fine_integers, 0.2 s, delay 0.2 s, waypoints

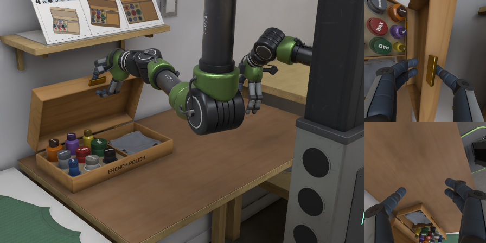R 360 -200 1002, 16 1 -99, -91 38 -14, 79, tips 0 -49 146, 12 48 147, -12 48 147. L 619 179 1072, 72 18 -67, 68 4 74, 29, tips 0 23 146, 12 -22 146, -12 -22 147. Base. Camera -578 879 1527, 70 -60 -39, -65 -76 1
36006,-20017,100154,-16722,24897,-1187,7924,0,-4866,14565,1152,4770,14694,-1151,4767,14725,61938,17889,107229,16733,18803,9253,2863,0,2333,14581,1151,-2249,14648,-1151,-2230,14660,0,0,0

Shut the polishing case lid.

35965,-20010,100167,-16718,24891,-1196,7982,0,-4895,14564,1151,4809,14693,-1151,4806,14724,59257,17699,106537,17269,19275,8712,286,0,852,14039,1152,-1120,14330,-1151,-1121,14342,-1,16,0
